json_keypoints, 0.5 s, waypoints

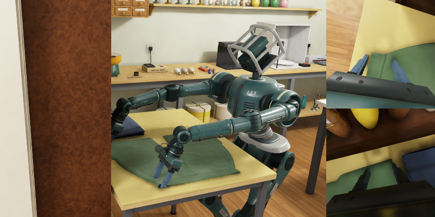R 748 -279 825, 44 -8 -89, -21 -98 -1, 61. L 720 149 820, 38 -10 -92, -21 -98 3, 67. Base. Camera 1481 1174 1554, -56 -76 -32, -81 58 5
{"right": {"points": [694.3, -269.0, 932.4, 756.2, -239.6, 825.9, 738.9, -318.6, 824.8]}, "left": {"points": [674.1, 161.1, 930.3, 710.9, 106.2, 821.2, 728.8, 190.9, 819.0]}, "base": [0.0, 0.0, 0.000]}

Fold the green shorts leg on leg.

{"right": {"points": [694.3, -268.9, 928.4, 756.2, -239.6, 821.9, 738.9, -318.6, 820.8]}, "left": {"points": [672.8, 161.4, 927.8, 710.9, 106.2, 819.2, 728.8, 190.9, 817.0]}}
